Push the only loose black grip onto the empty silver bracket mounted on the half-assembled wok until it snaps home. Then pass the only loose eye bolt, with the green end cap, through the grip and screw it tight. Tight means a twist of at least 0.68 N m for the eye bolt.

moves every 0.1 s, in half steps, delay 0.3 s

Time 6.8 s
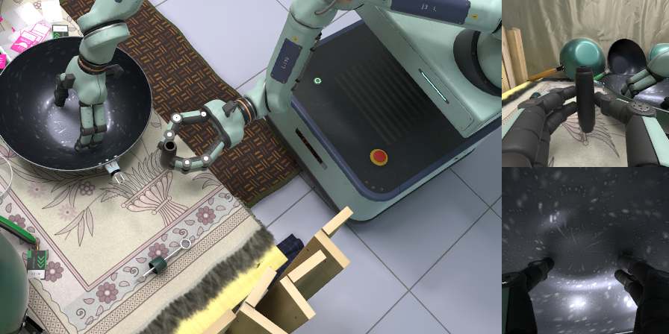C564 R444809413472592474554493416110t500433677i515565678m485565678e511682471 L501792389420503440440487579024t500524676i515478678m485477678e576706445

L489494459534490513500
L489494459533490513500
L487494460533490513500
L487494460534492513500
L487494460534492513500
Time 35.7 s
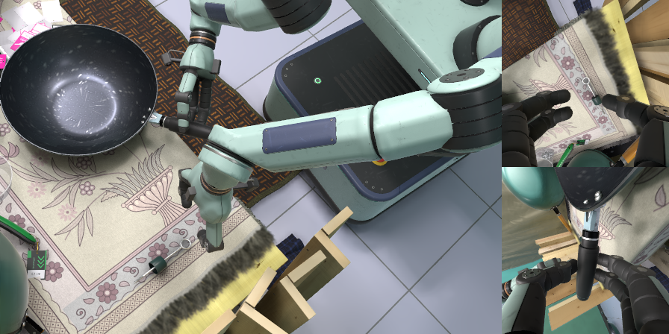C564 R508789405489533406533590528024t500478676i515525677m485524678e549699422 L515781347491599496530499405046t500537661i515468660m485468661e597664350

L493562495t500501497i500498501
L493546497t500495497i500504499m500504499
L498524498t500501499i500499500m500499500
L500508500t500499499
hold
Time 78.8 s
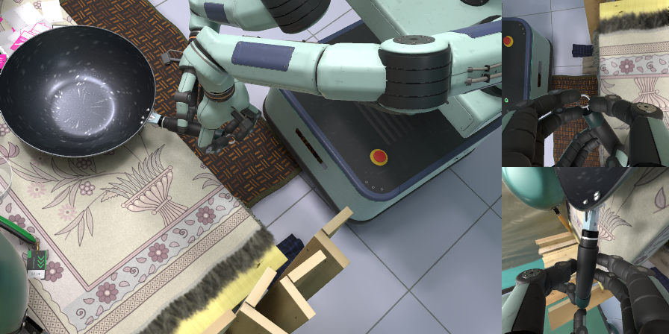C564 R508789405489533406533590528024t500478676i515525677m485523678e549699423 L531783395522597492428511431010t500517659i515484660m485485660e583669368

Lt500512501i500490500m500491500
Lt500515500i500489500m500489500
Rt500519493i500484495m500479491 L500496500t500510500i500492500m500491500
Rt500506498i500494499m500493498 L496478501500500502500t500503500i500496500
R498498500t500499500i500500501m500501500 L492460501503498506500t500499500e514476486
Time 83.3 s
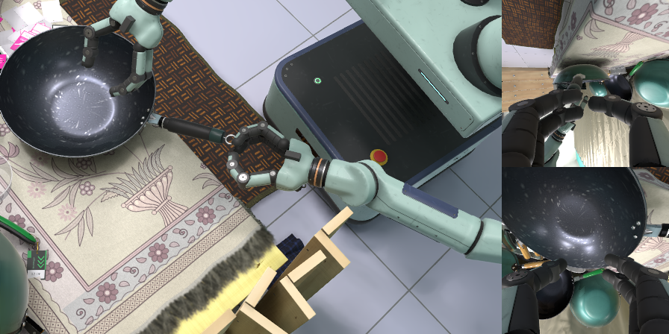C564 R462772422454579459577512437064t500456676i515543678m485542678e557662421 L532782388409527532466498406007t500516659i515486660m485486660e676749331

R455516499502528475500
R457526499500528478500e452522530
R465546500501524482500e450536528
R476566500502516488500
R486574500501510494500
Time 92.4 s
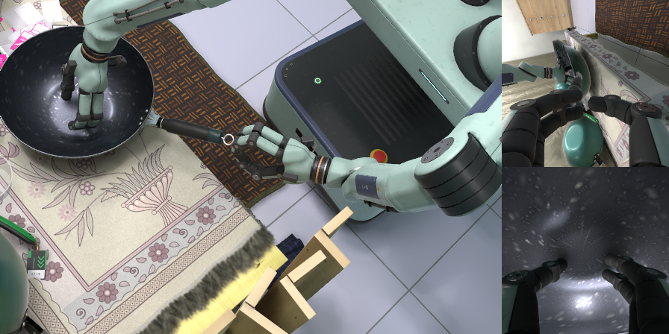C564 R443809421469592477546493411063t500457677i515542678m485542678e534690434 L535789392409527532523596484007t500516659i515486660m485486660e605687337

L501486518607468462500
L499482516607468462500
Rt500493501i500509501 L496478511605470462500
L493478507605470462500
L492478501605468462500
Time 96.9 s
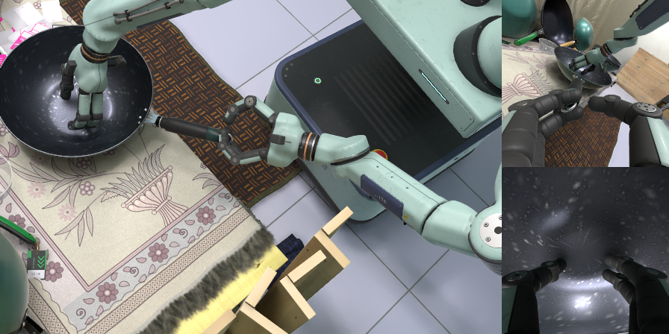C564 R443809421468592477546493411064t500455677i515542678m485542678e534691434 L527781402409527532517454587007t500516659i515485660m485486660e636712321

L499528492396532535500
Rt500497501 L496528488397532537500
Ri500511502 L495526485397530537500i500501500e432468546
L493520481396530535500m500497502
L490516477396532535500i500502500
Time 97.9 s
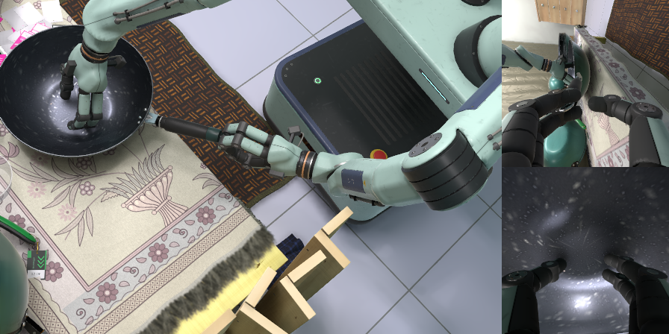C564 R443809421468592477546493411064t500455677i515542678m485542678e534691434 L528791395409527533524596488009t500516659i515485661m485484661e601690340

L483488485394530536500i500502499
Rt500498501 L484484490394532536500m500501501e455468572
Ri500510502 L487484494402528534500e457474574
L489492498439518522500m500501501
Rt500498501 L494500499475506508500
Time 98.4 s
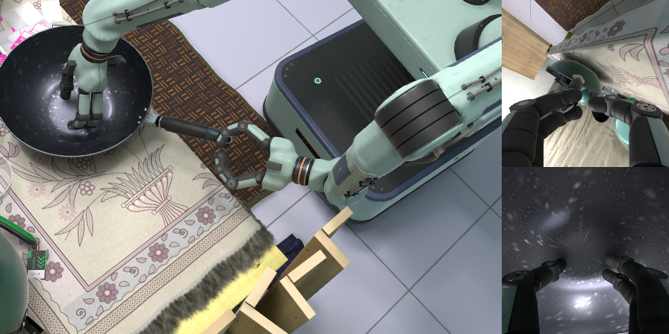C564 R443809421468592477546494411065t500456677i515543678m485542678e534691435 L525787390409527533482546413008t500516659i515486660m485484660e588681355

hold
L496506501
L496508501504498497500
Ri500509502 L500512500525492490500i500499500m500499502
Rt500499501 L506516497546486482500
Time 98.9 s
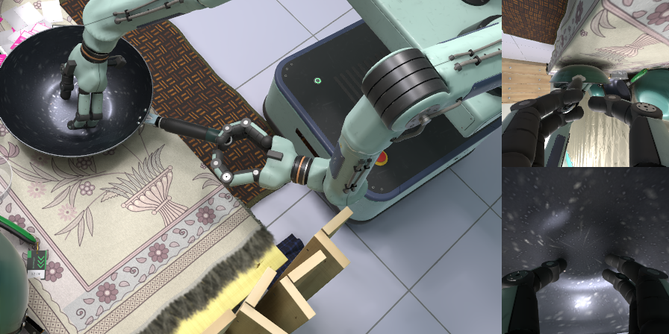C564 R443809422468592477546493411065t500456677i515544678m485542678e534691434 L524785390410527533468509406006t500516659i515488660m485486660e583677365

L515514493550486482500i500498500
Ri500508502 L525508492544488483500
Rt500498500 L529502493534490486500
Ri500507501 L527502493532490487500m500500499
L521508503559482478500
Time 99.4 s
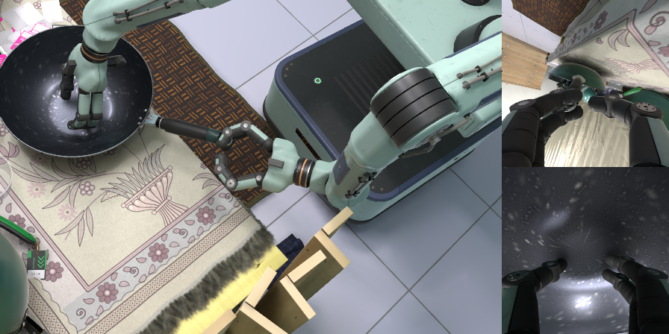C564 R443809422468592477546493411064t500457677i515544678m485542678e534691434 L526787389410527533479540411007t500516659i515486660m485485662e586679359

R511538502i500506501 L516514512590472467500e544526444
L513514518603470463500m500500499e544528446
Ri500505502 L511512520605470462500
Rt500497502i500504502 L510506523605468460500
Rt500496502 L508502525607468460500
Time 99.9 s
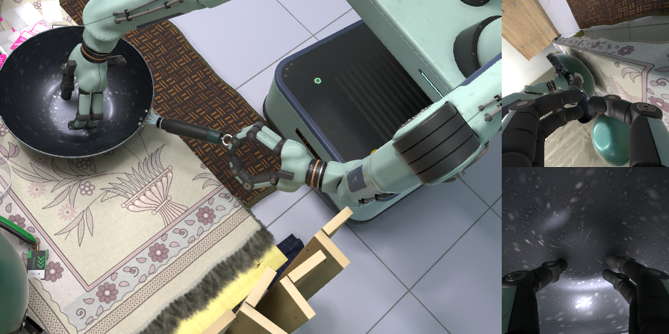C564 R443810421469592477546493411064t500457676i515545678m485542678e534691435 L533788390409527532506584447007t500516659i515486660m485486661e595682347

Ri500503502 L506494525607470460500
Ri500502502 L504490522605470462500e554526459
L501484518605470462500
R509538503i500502502 L499482516605468460500
Ri500501502 L496480511605468460500
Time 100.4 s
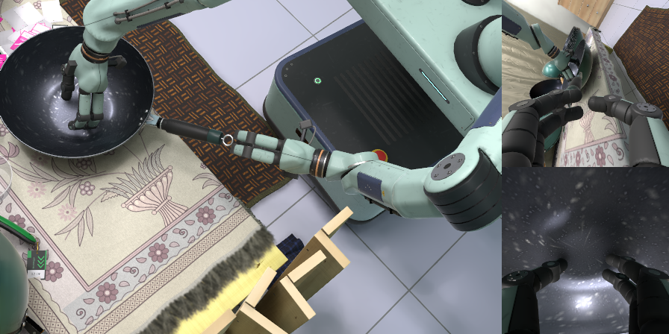C564 R443809421469592477546493411064t500457676i515545678m485542678e534690434 L535788396410528533541580545007t500516659i515486660m485486660e610691333

Rt500495501i500501501 L493476507607468462500
L492476499607468462500e574538468
Ri500500501 L491478495605470462500e573542474
Rt500496502 L488480490605470462500e576550479
Ri500500501 L488482486605468462500
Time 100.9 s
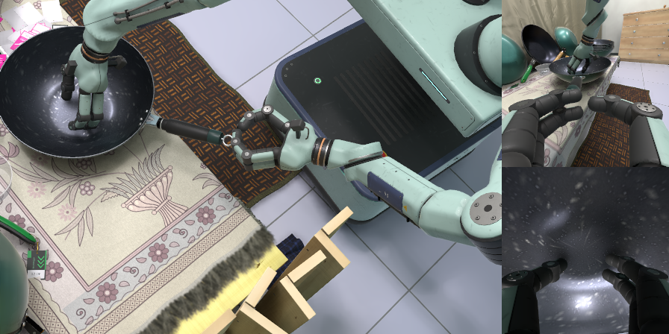C564 R443809421469592477546493411064t500457676i515544678m485542678e534690434 L534782400410528532530489595007t500516659i515486660m485486660e627700323

L487488482605468460500
Ri500499501 L488492478605468460500
L488498474605468462500
L490502473605468462500
Ri500498501 L492508475605468462500e558570519
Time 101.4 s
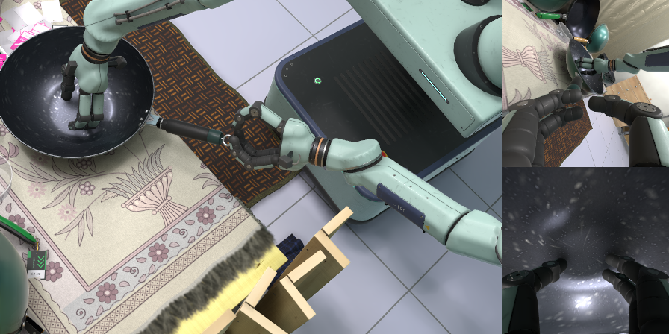C564 R443809421468592477546493411064t500457677i515544678m485542678e534690434 L532777396410528533488410543007t500516659i515486660m485486660e647713318

L492512477605468462500
L495518481605468460500
Ri500498501 L497522482605468460500
Rt500496501i500497501 L500526486605468462500
L502528489605468462500
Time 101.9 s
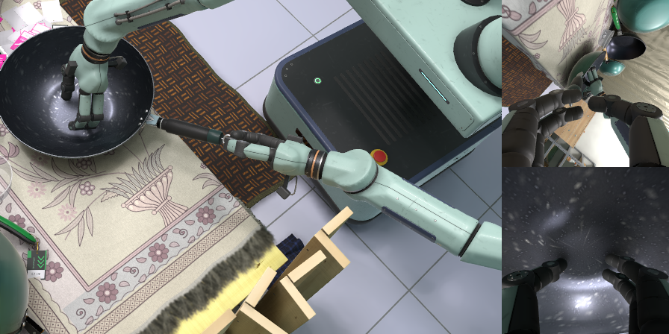C564 R443809421468592477546494411064t500456677i515544678m485542678e534690434 L530778390410527533458429444007t500516659i515486660m485486660e664733322

L504528497603468461500
L503528504597470462500
Rt500497500i500497500 L491524508567480475500
L481518509532490487500
L476512512
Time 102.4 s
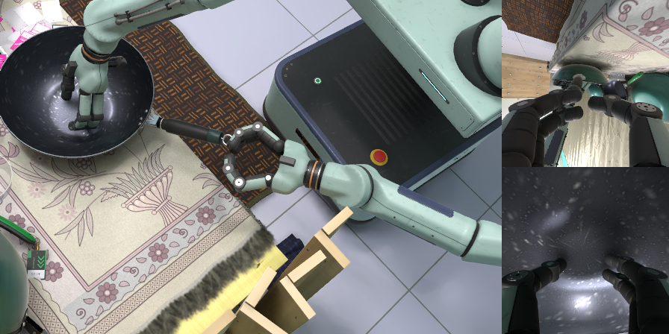C564 R443809421468592477546493411065t500456677i515543678m485542678e534690434 L530784387410527533473524407007t500516659i515486660m485486660e673747330

L475510508
Rt500498501 L477508506494502501500
Ri500497501 L481504505485504507500
Rt500499502 L486496500454512516500
L486488498425522526500i500500501m500499503
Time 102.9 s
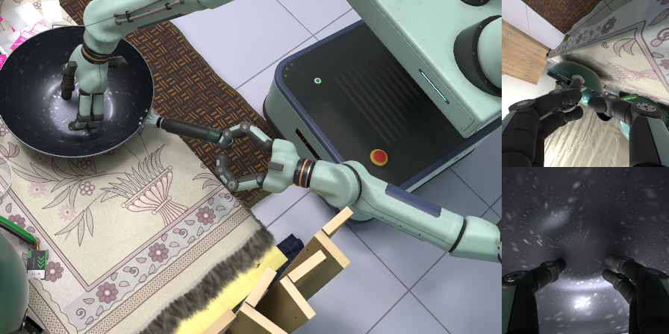C564 R443810421468592477546493411065t500455676i515543677m485542678e534691434 L526788390410528533482547413007t500516659i515486660m485486660e670753334

Rt500500502 L486482500406528534500m500498504
Rt500500501 L487480506399530537500
R511538502t500501501i500498502 L490480512397530537500i500499501m500497504
Ri500499502 L492482515397530537500m500496505
L495484519395532538500m500495505e459446474
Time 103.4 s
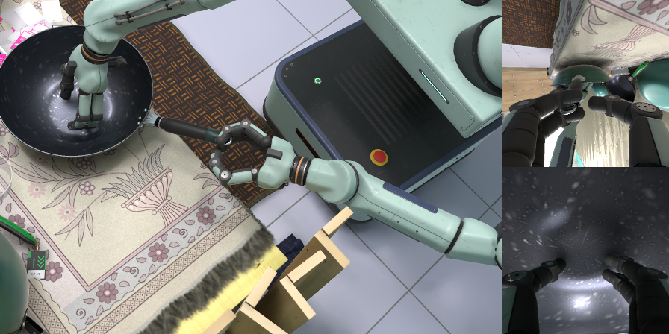C564 R443809421468592477545494411065t500454677i515542678m485542678e534691434 L523784390410527533463488408006t500516659i515487660m485488658e665748330

Rt500502500 L496488523395532538500e453440475
Rt500503500 L498492527397532537500i500498501m500494505e450440480
Ri500501501 L500498526397532537500m500493505e444438483
R513538504t500504500 L503504528397532539500e437432486
Rt500505500i500502501 L505508528397532539500m500492505e428428494
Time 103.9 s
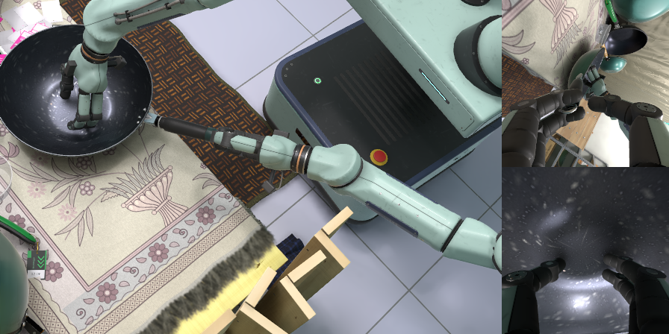C564 R443809421468592477545494411066t500453677i515541678m485542678e534691434 L523779394410528533463411473006t500516659i515487660m485489659e656734324

R512538502 L506514525397532537500m500491506
Rt500505500 L506520521397532537500
Rt500505500i500502501 L505524517397532537500i500497502m500491506
Rt500506501 L504528513397532537500m500490506
Ri500503502 L503532508397532537500
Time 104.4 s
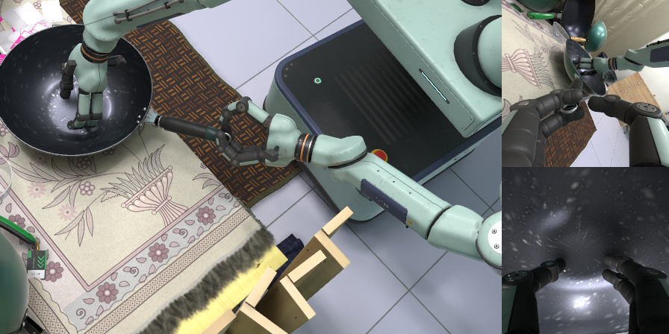C564 R443809422468592477546494411065t500454677i515541678m485542678e534691435 L525779400410528533500424564006t500516659i515487660m485488659e640716320

L502534502397532537500e419456538
Rt500506500 L499534496397532537500i500496502m500491506
L497530492397532537500i500497501m500494504
L494526487397532537500
Ri500502501 L491524483397532537500m500496502
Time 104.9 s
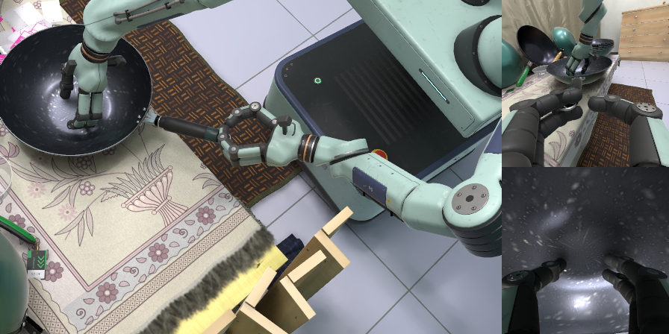C564 R442809422468592477545494411064t500455677i515542678m485542678e534691434 L528786402410528533537513592008t500516659i515486660m485484662e620701326

L489518482397532537500i500501501m500497501e434466553
L487514480396532535500
Rt500504500 L484508478396532535500i500502501
L482504477397532537500i500503501m500498500
L482500479397530537500i500503501
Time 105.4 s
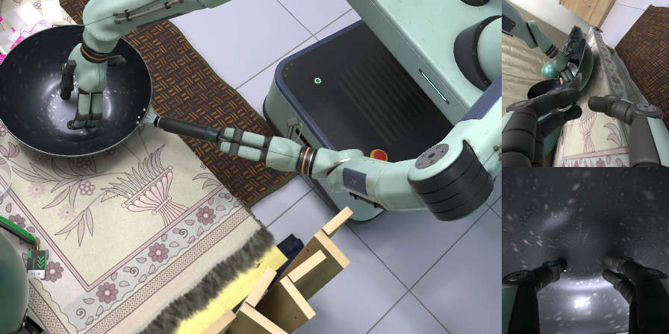C564 R443809422468592477546494411063t500457677i515543678m485542678e534691434 L528791398409527533536589528010t500516659i515483660m485484662e604693337

L483496481395530538500i500503501m500498500e448468565
Rt500503500 L481490485394530536500i500504501m500499500e447468574
L484484488395530538500e451468575
Rt500502500 L484482490397530537500i500502500m500500501e459472570
L485484494402528534500i500501500m500501501e463476569
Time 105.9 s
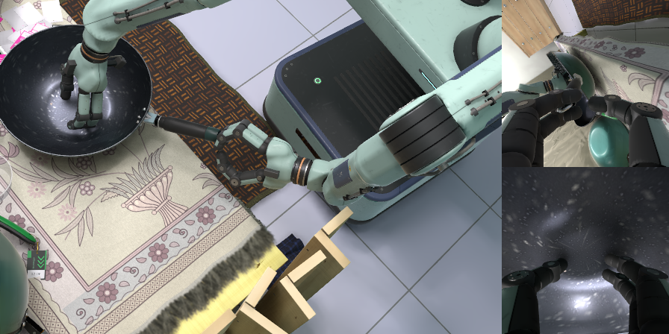C564 R443809422468592477546493411063t500457677i515543678m485542678e534691434 L525790392410527534499577436009t500516659i515485661m485483661e591685351

Rt500501500 L489492498437516523500
L494502501475504508500m500501501
L496508501494500501500i500499500m500501501
L494508501i500498500
Rt500501501i500502502
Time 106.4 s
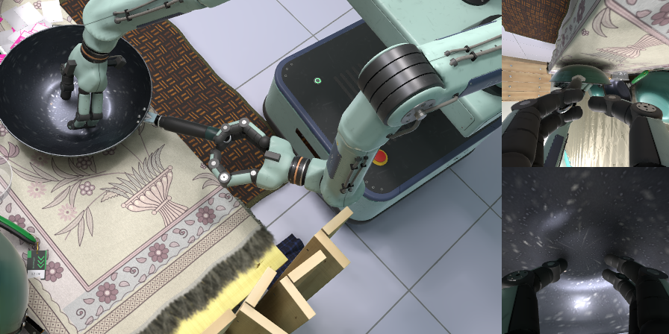C564 R443809422468592477546493411063t500457676i515543678m485542678e534691435 L523785390410527534468510406007t500516659i515488660m485485660e582678367

Li500497500
L496508501
L500510502513494494500i500497501
Ri500503502 L507516503538486486500m500501501
L514516500550482482500
Rt500501501 L524510496546484482500
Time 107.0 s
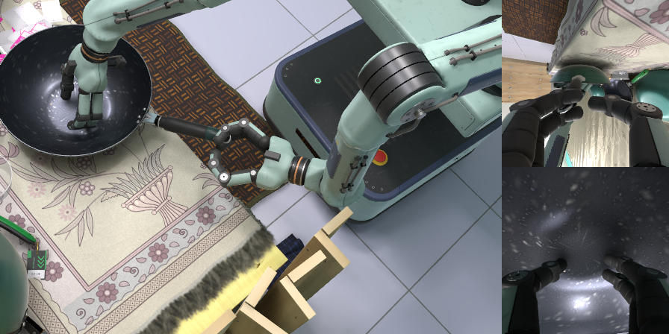C564 R443809421468592477546493411063t500456676i515542678m485542678e534691435 L523785390410527534468511406007t500515659i515487659m485486660e581678368

Ri500503502 L529504493536488486500i500501500
Rt500500501 L529502493531492489500
L524504498548486482500m500500499e524504464
L519512507578478471500e535518452
Rt500499501 L515514516598472466500e543528442
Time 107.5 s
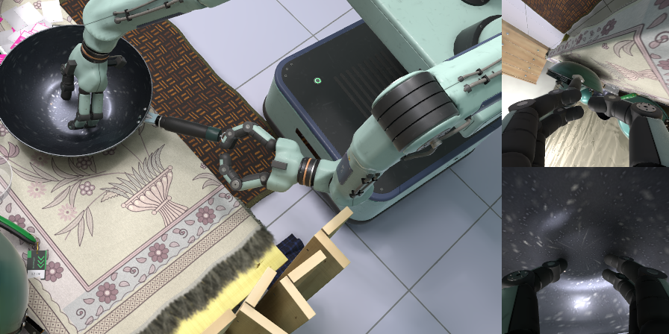C564 R443809422469592477546493411063t500457677i515542678m485542678e534690435 L529787389409527532485549414007t500515659i515485660m485486661e587680358

Ri500503501 L511514520605468462500m500499500
L508508523607468460500
Rt500498500 L508504525607470460500
L506496523605470462500e553528451
Rt500497501 L504490524605468462500e555530454
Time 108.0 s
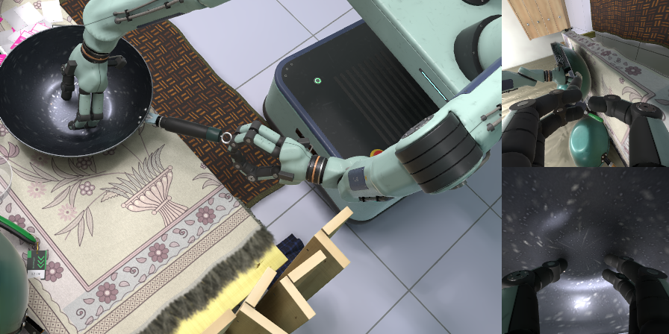C564 R443809421469592477546493411063t500457677i515543678m485542678e534690434 L533789393409527532520595476007t500515659i515486660m485486660e597685345

L502486522605468462500e558528456
L501482518607470462500e562528457
L498480512607470462500e565532461
Rt500496502i500502502 L495480507605468462500e567534463
L492478501605468462500
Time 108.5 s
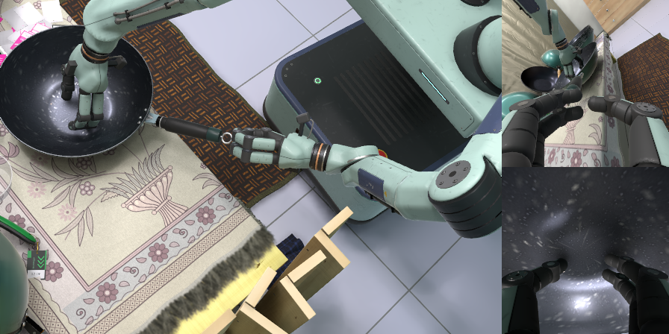C564 R443809421469592477546493411063t500457676i515543678m485542678e534690434 L535787399409528532542557570007t500515659i515486660m485486660e612693331

L492476499607470462500
Rt500495501 L489478494607470462500
L488482486605468462500
L487486482605468462500
Rt500495501 L487490480605468462500e578566493
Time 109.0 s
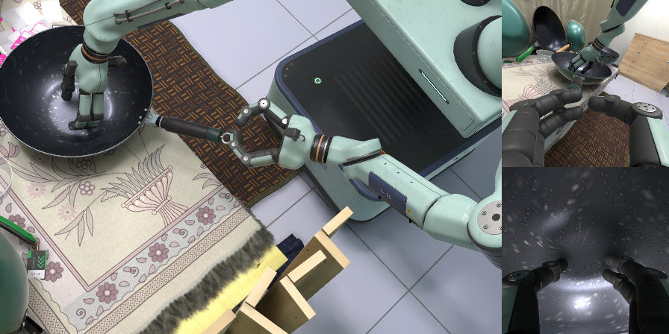C564 R443809421469592477546493411063t500458677i515543678m485542678e534690434 L533780400410528532519457588007t500515659i515486660m485486660e631703321

L488494476605468462500e575570502
Rt500494501 L490500475605468462500e573576510
L492506475605468462500e568578517
L492510475605468462500e558574523
L494516477605468462500e549568526
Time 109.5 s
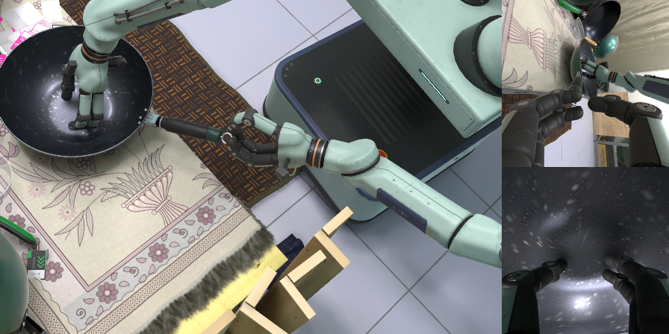C564 R443809421469592477546493411063t500457676i515543678m485542678e534690434 L530777395410528532474404511007t500515659i515486660m485486660e652719318

L497520480605468462500e541560528
Rt500494502 L499526484605468462500e535556529
L502528489605468462500
L503528495603468463500
L504528501603468461500
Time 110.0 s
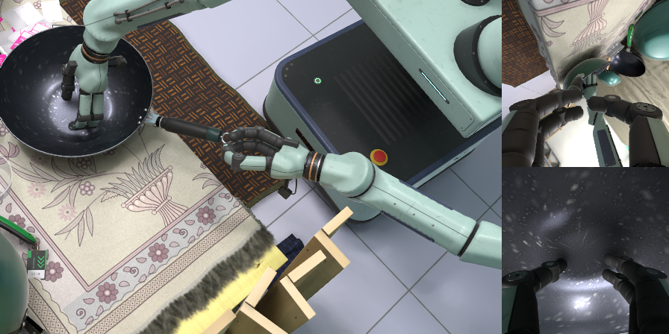C564 R443809421469592477546493411063t500456676i515542678m485542678e534690434 L529780389410527533458455421007t500515659i515486660m485486660e667738324

Ri500504501 L497524505580476469500
L485520509544486483500
L475516510517494493500
L473512510
L477508508496502501500
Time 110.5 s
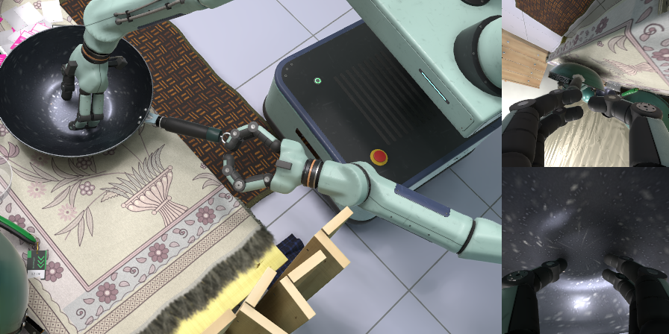C564 R443809421468592477546493411063t500457677i515542678m485542678e534690434 L529786389410528533481543412007t500515659i515486660m485486660e673750332

Rt500494501 L481504505490502504500
L484498503467510511500
L484492499437518523500
Ri500505502 L484484501412526531500
Ri500506502 L487480504400530535500m500498503
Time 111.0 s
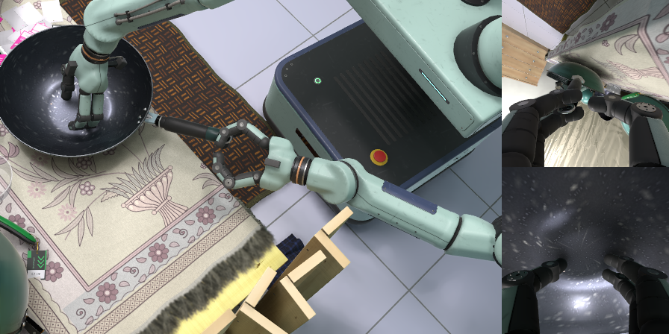C564 R443809421468592477546494411063t500456677i515542678m485542678e534691434 L524788391409527532481542411006t500515659i515486660m485487659e668754335

R511538502 L489482510396530535500i500499501m500497503
Rt500496501i500507502 L492484513397530537500
R511538502 L495486517395530538500m500496504
Rt500497501i500508502 L497490521395530538500i500498501m500495504
L498494525395530538500m500494504
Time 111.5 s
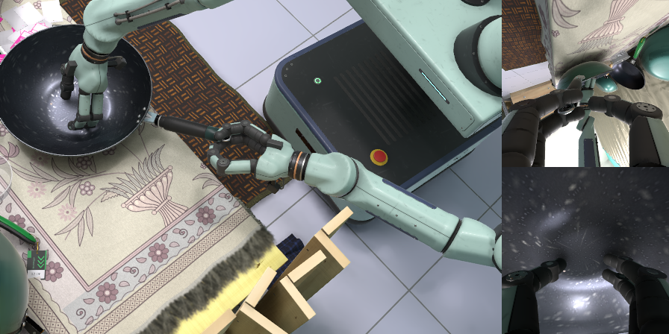C564 R443809421468592477546494411064t500455677i515541678m485542678e534691434 L522782391410527533458457420005t500515659i515487660m485488658e662744328

Ri500509502 L500500524395532538500e444438483
Rt500498501 L502504526395532538500i500497502m500492505e437432486
L504510526397532537500i500496502m500491505e432432493
Ri500510502 L506514525397532537500e425430500
R512538502t500499501 L506520521397532537500m500490506e420434509
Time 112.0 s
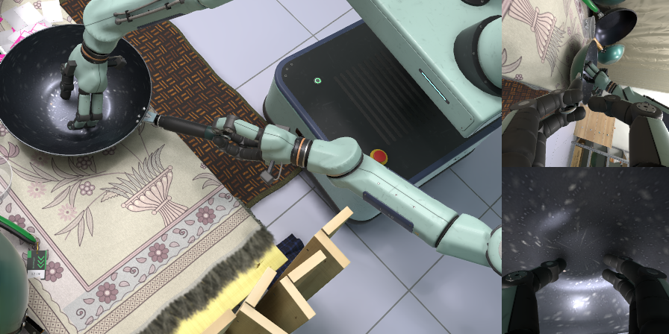C564 R443809421468592477546494411064t500455677i515541678m485542678e534691434 L523778397410528532472404504004t500515659i515488659m485490658e651729322

Ri500511502 L505524517397532537500i500495503m500490505e421438515
R512538502 L504528513397532537500i500494503m500491505e421446523
L504530510397532537500m500491505e420448529
Rt500500501i500510502 L503532504397532537500i500495504e421452535
L500532500396532535500
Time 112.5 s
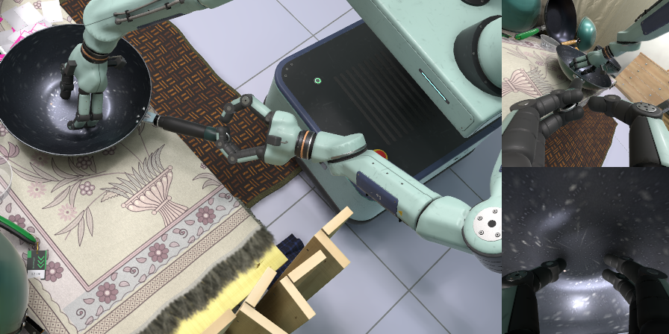C564 R443809421468592477546494411064t500455677i515542678m485542678e534691434 L526781402409528532514448584006t500515659i515487659m485486660e632710322

L497530494396532535500m500495503
L494528491399532537500m500497502
L492526487399532537500m500498501
L489520484396532535500i500500501m500499501e436468553
L489516480394532536500i500501501m500499500e434460557
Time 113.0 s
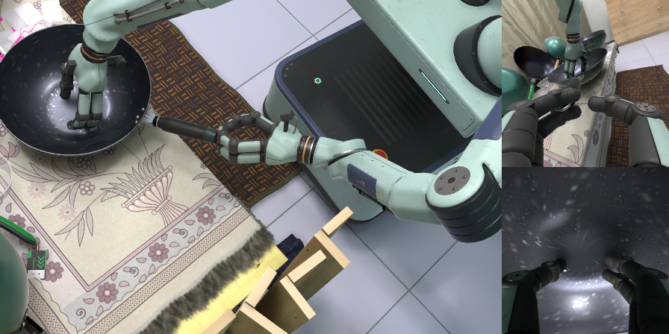C564 R443809422468592477546494411065t500455677i515543678m485542678e534691434 L528788402409527532541544580011t500516659i515483661m485482662e613698331

Rt500501500i500509502 L487510480394532536500m500501500
L485506480396532535500i500501501
L482500479396532535500m500501500
Ri500508503 L482496479394530536500i500501501e447466570
Rt500501501 L481490483394530536500i500501500m500501499
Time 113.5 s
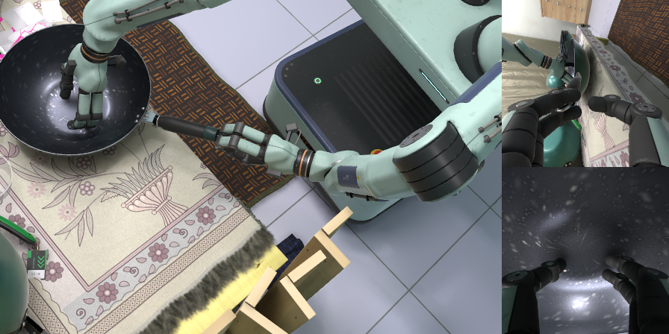C564 R443809422468592477546494411065t500455677i515543678m485542678e534691434 L527792396409527533527596496010t500516659i515484661m485483662e598690343

L482488487394530536500i500502500
L482484489395530538500
Ri500508502 L485482492397530537500i500501500m500501500
L488488498421522527500m500502500
L492498499462508512500
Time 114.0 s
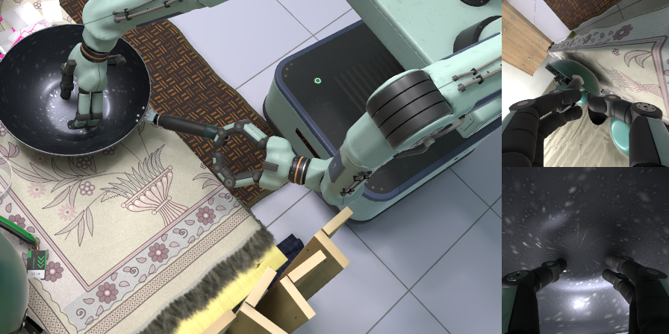C564 R443809422468592476546493412064t500456677i515543679m485542678e534691435 L524788391410527533485553416008t500516659i515486661m485484660e586682360

L494506501488500504500
Li500499501m500501501
Ri500507501 Li500498501
L498512502513494494500
L505516505538486486500e509514478
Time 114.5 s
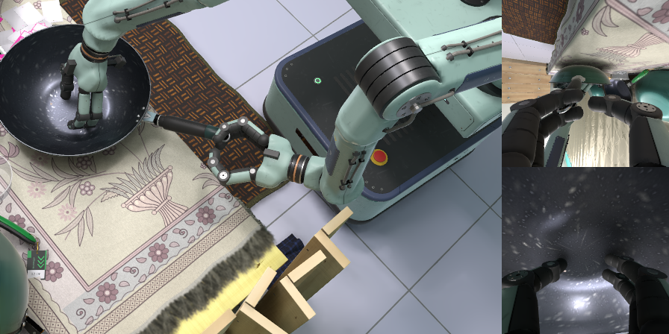C564 R443809422468592476546493411064t500456677i515543679m485542678e534691435 L522785391410527533468509406006t500516659i515488660m485486659e580678370

L515516504550482482500
L524512498546484484500i500498501
L529506493537488488500i500499500m500500501
Rt500499501i500505502 L529500493531490489500i500500499
L524504498546486482500
